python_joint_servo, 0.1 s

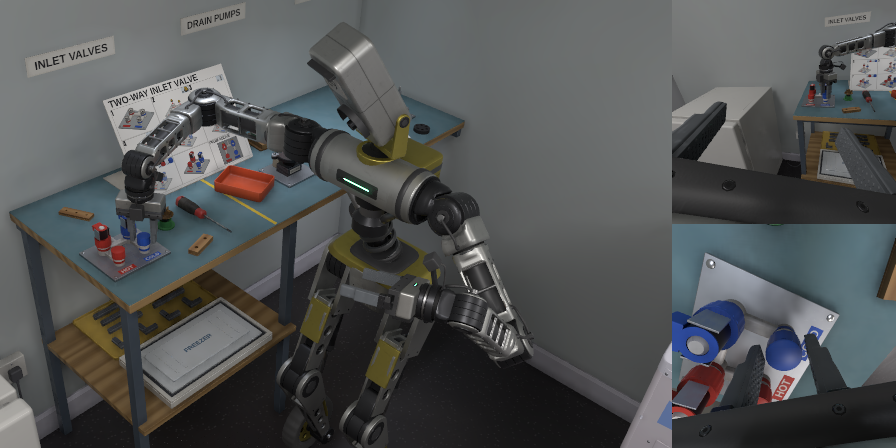R joints 92 83 -99 102 -91 83 162, 384 -440 53, 0 0 -100, -60 80 0, 41. L joints 17 48 19 115 -55 75 -59, 389 229 304, 28 -96 -7, -91 -25 -34, 110. Torso joints 424. Base. Camera 1265 823 1154, -66 -50 -57, -65 76 8
right.servo_j([1.600, 1.444, -1.723, 1.781, -1.597, 1.447, 2.835])
right.gripper.move(0.041)
left.servo_j([0.292, 0.835, 0.328, 2.011, -0.963, 1.311, -1.030])
left.gripper.move(0.110)
torso.move(0.424)
base.move(0.000, 0.000, 0.000)

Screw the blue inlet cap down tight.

right.servo_j([1.595, 1.442, -1.719, 1.774, -1.592, 1.447, 2.742])
